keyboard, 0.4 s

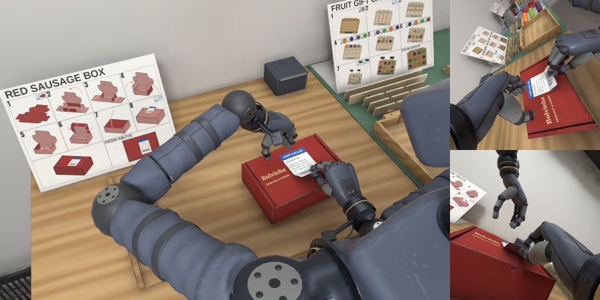R 199 729 582, -35 57 74, -14 -82 56, 0, tips 16 42 124, 17 52 125, 6 45 63, -10 42 56, -22 42 51. L 106 686 623, 3 100 1, -81 3 -59, 49, tips 15 -15 124, 21 -79 125, 4 -79 125, -12 -80 122, -27 -82 109. Base. Camera 832, -3 74 67, 100 4 0

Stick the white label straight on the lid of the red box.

R> f2 s1 L> d53 f21 w23 k1 j1
